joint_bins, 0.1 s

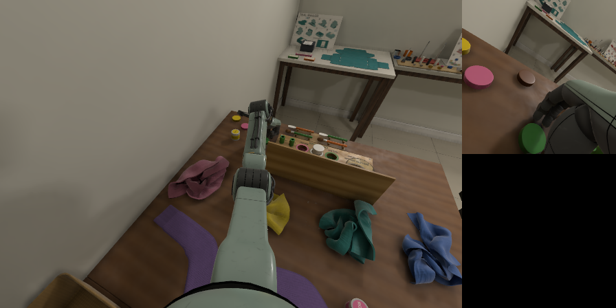R joints 9 59 43 -19 -70 31, 887 -170 20, -1 0 -100, 78 -63 0, 57, tips 20 18 148, 31 94 150, 8 94 150, -13 49 79. Torso joints 481. Base. Head 0 44. Camera 112 0 666, 72 0 -70, 0 -100 0

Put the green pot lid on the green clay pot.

128 128 128 128 128 128 126 128 128 128 128 128 128 128 128 128 128 128 128 128 128 128 128 128 128
